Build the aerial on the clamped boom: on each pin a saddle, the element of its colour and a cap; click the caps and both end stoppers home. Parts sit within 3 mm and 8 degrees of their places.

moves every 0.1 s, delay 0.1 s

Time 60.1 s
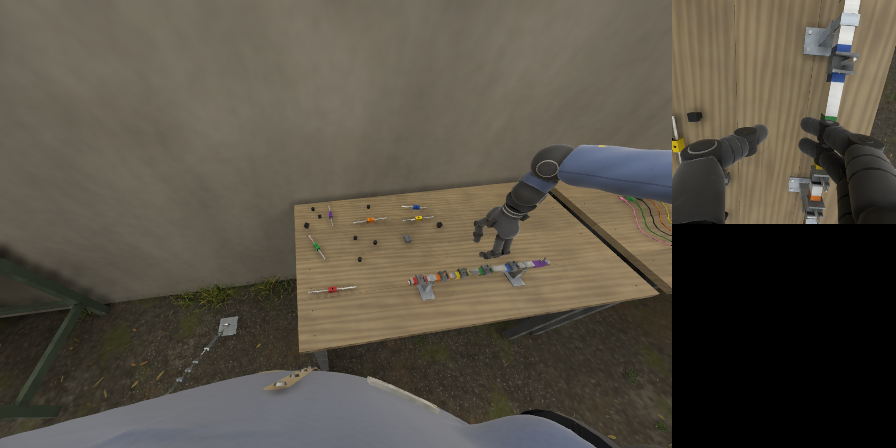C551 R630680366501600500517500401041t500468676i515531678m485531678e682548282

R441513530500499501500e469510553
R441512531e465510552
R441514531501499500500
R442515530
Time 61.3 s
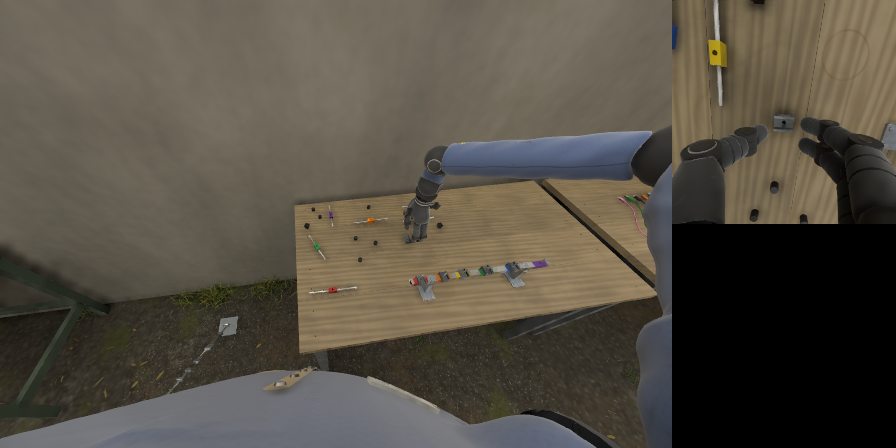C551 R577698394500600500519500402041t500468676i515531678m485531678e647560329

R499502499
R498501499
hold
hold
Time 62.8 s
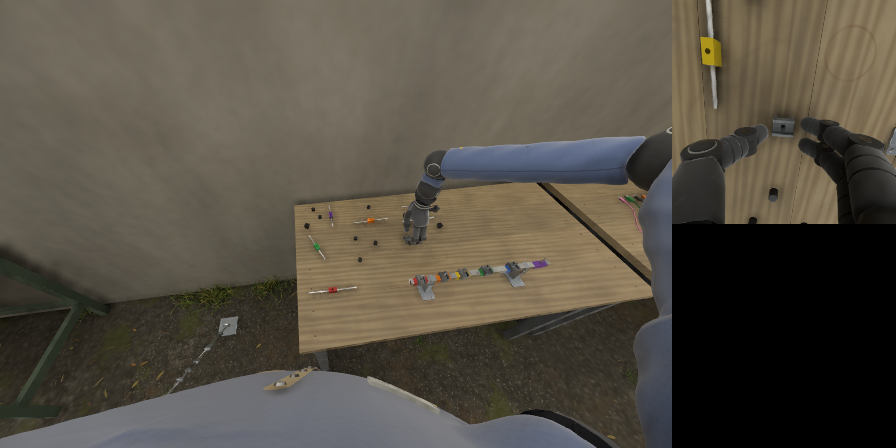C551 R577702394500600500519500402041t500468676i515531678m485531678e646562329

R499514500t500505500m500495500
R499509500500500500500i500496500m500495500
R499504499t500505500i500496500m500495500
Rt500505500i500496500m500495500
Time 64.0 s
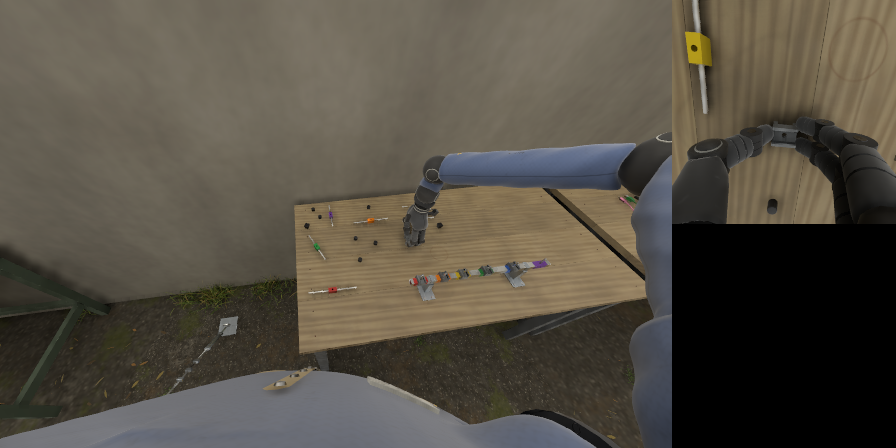C551 R578705394500600500518500402027t500475676i515525677m485524678e646565329

R543471482e533480471
R555475477e539481462
R560481476e539485458
R560484476499501500500
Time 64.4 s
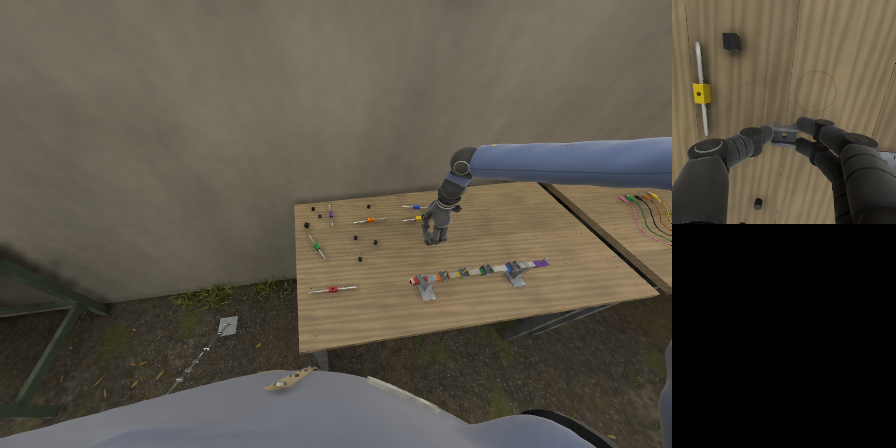C551 R597694387500600500518500402027t500475676i515525677m485524678e659556317

R559484477
R559484476
R559484476500501500500e527492456
R560484475
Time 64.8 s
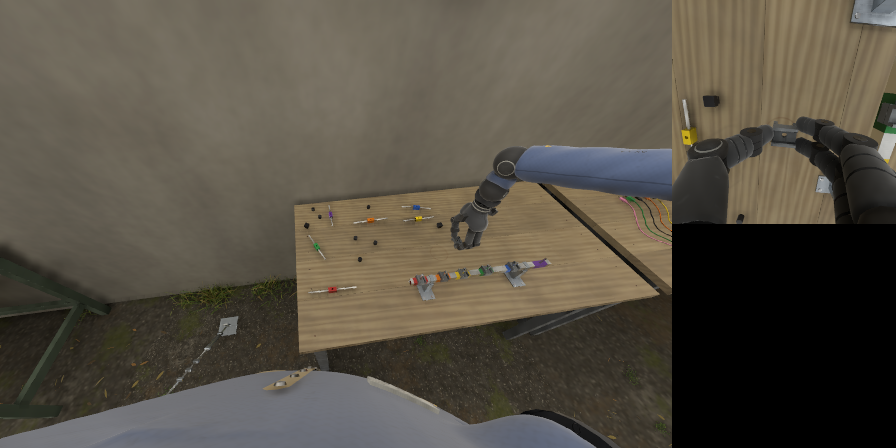C551 R622688377499600500517500402027t500475676i515525677m485524678e673553298

R559483476
R559484476
R559484477500501499500e517495459
R559484477
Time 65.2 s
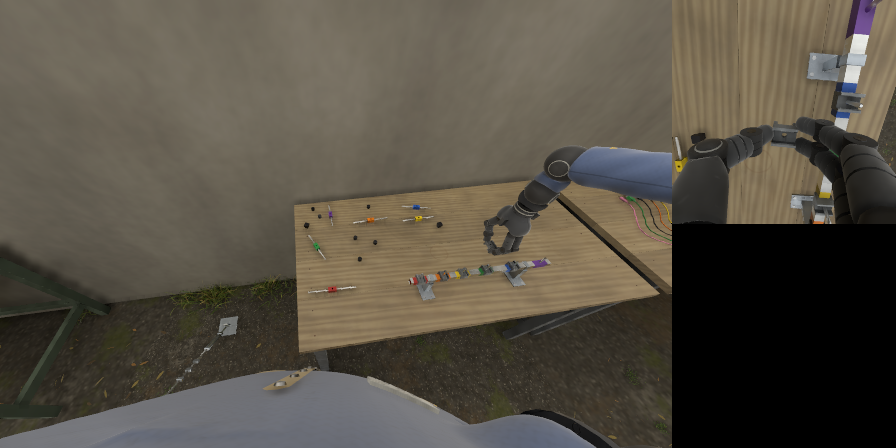C551 R648681368499600500517500401027t500475676i515525677m485524678e684550278

R559483477
R557485476
R552486478e508500471
R543488482499501499500e505499480
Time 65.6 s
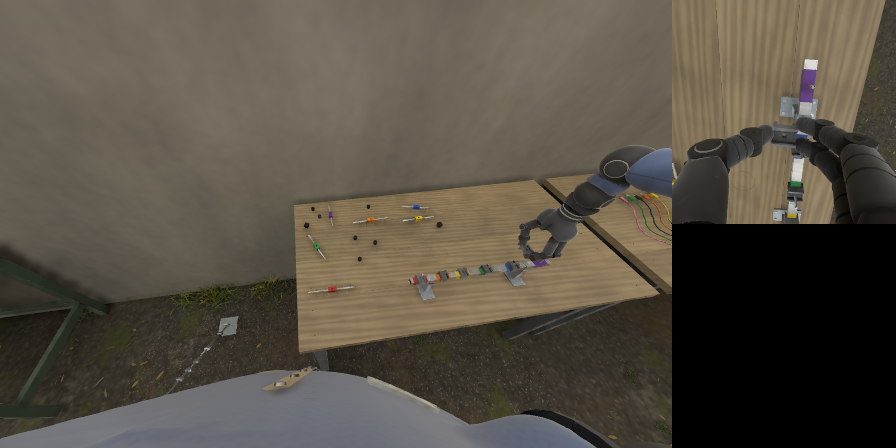C551 R673675359499600500516501401027t500475676i515525677m485524678e690549260

R532492488e503501488
R519499492e502503493
R510504495e500502500
R503506497
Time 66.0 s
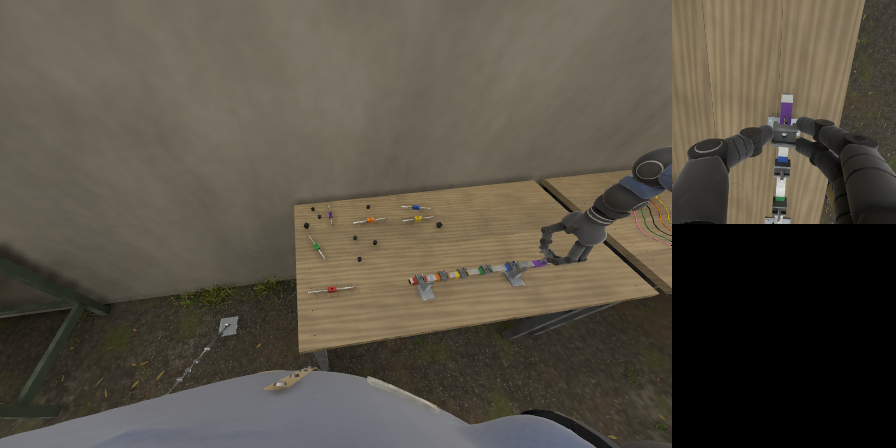C551 R685674354499600500515500401027t500475676i515525677m485524678e691549252

R500505499
R498503500
R498502499
R499500499
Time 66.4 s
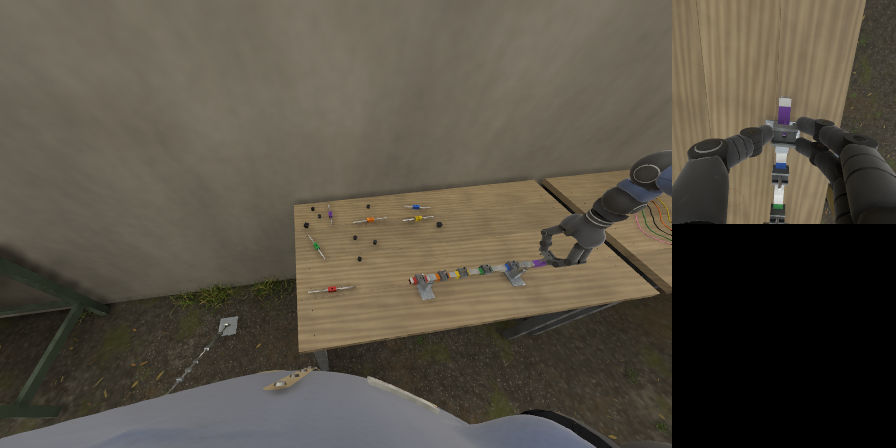C551 R686676354500600500515500401027t500475676i515525677m485524678e691549253

R499499499
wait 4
R498498499
hold
hold
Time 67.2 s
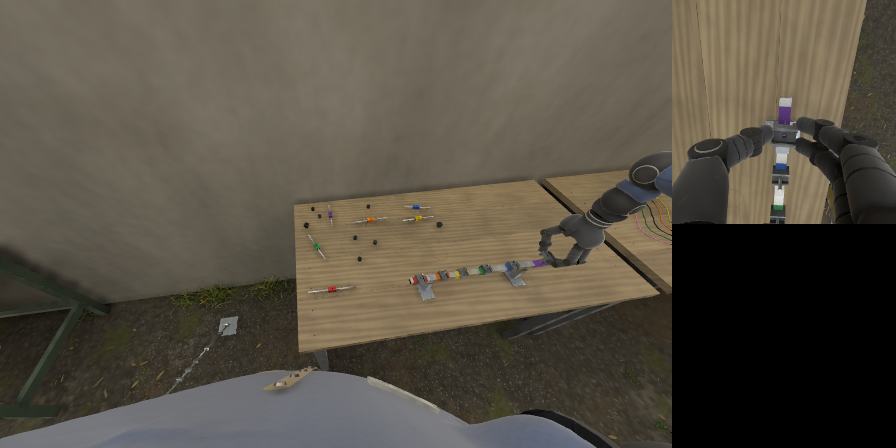C551 R686677354500600500515500401027t500475676i515525677m485524678e691549253

hold
R499499500500498500500
R501501500500496500500
R501502500500495500500
R500502499
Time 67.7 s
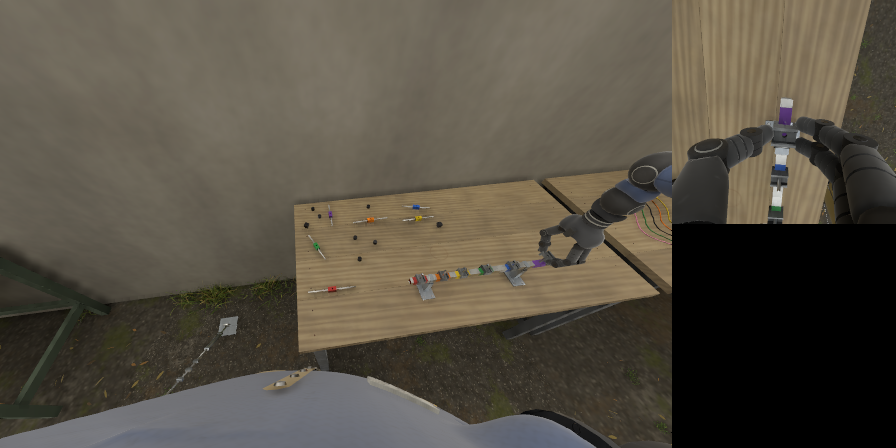C551 R687677354500600500519500402027t500475676i515525677m485524678e691549253

R499502499
R499502498
R498502499
R498503499
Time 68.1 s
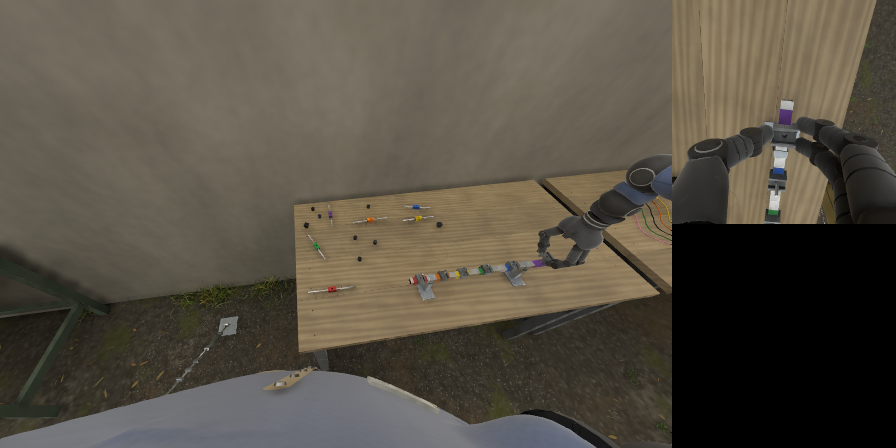C551 R687679354500600499520499402027t500475676i515525677m485524678e691550254

R499504499
R499504499
R499504499
R498504499
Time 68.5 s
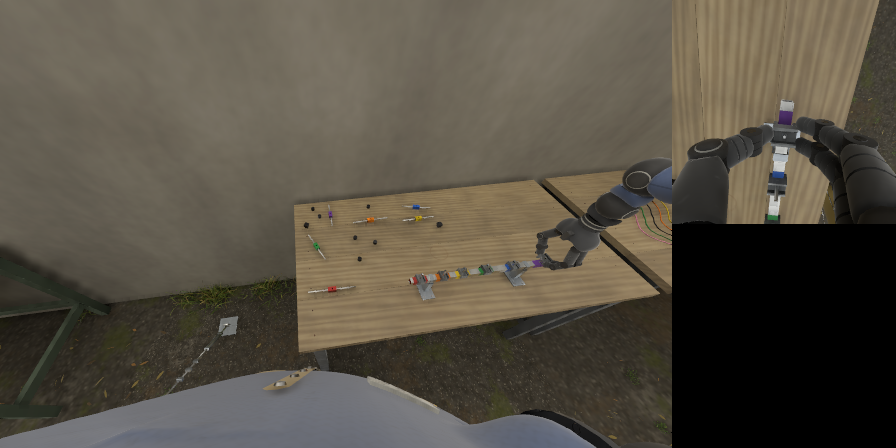C551 R687682354500600499520500402027t500475676i515525677m485524678e691551255

R498504499
R499504499
R499504499
R499504499
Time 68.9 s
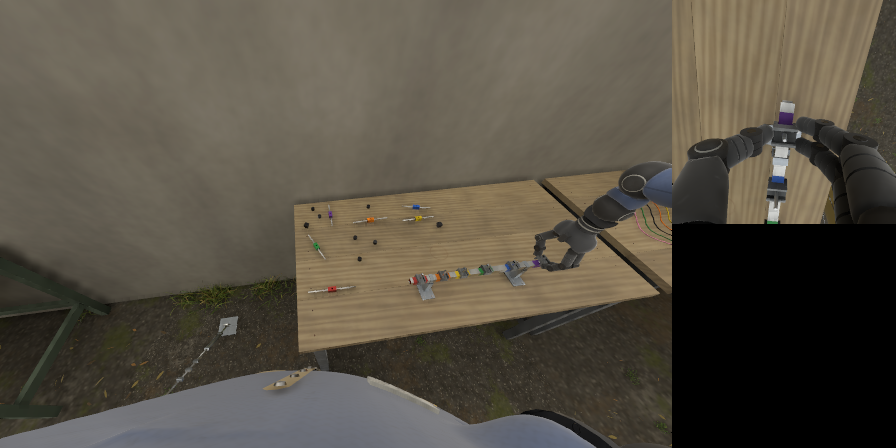C551 R687684354500600499520499402027t500475676i515525677m485524678e691551255

R499503499
R499503499
R499503500
hold
